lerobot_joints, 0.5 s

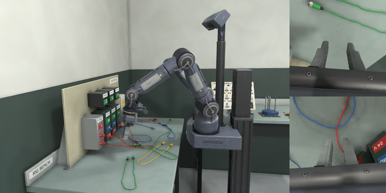R joints -39 59 -13 72 -21 61 93, 540 28 139, 12 -17 -98, 78 62 -1, 18. L joints 25 24 3 94 -28 44 17, 487 429 163, 20 8 -98, -42 91 -1, 34. Torso joints 516. Base. Camera 142 1599 574, 19 -97 -16, -98 -19 -2
{"right_j1.pos": -38.6, "right_j2.pos": 59.2, "right_j3.pos": -13.1, "right_j4.pos": 71.7, "right_j5.pos": -20.7, "right_j6.pos": 60.9, "right_j7.pos": 93.0, "right_grip.pos": 17, "left_j1.pos": 25.4, "left_j2.pos": 24.3, "left_j3.pos": 3.2, "left_j4.pos": 93.9, "left_j5.pos": -28.1, "left_j6.pos": 44.2, "left_j7.pos": 17.3, "left_grip.pos": 31, "t1.pos": 516.4, "forward.pos": 0.0, "left.pos": 0.0, "turn_left.pos": 0.0}

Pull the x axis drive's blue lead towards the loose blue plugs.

{"right_j1.pos": -39.9, "right_j2.pos": 72.0, "right_j3.pos": -12.1, "right_j4.pos": 56.8, "right_j5.pos": -18.8, "right_j6.pos": 65.2, "right_j7.pos": 102.0, "right_grip.pos": 17, "left_j1.pos": 25.2, "left_j2.pos": 24.3, "left_j3.pos": 3.1, "left_j4.pos": 94.0, "left_j5.pos": -28.3, "left_j6.pos": 44.1, "left_j7.pos": 17.5, "left_grip.pos": 31, "t1.pos": 516.4, "forward.pos": 0.1, "left.pos": 0.0, "turn_left.pos": 0.0}
